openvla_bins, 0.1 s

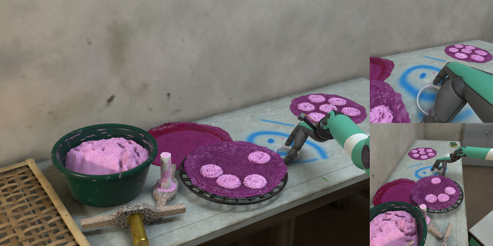R 367 99 1814, -50 71 50, 22 -46 86, 72, tips 21 -5 153, 21 120 155, 8 54 93. Camera 955, 0 -88 -47

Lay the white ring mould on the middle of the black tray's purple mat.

128 128 128 128 128 128 137 128 129 128 128 127 128 128 128 128
